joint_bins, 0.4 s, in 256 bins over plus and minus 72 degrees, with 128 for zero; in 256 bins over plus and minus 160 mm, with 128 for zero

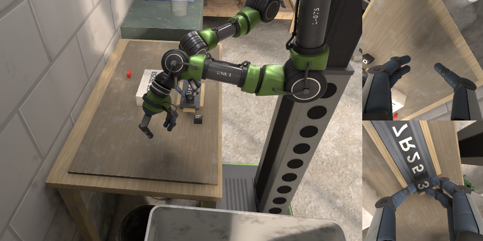R joints -41 -12 100 -27 -78 -117, 322 -47 67, -21 0 -98, -92 33 20, 20, tips 0 -20 144, 12 23 147, -12 11 144. L joints -8 -17 115 -30 -71 -129, 404 230 138, 0 0 -100, 76 65 0, 48, tips 0 33 146, 12 -32 146, -12 -32 147. Torso joints 832. Base. Camera 291 886 804, 5 -72 -69, -100 -6 0

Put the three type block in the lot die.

129 127 127 126 131 130 11 128 128 128 128 128 128 128 128 128 128 128 128 128 128 128 98 128 128 128 128 128 128 128 128 128 128 128 128 128
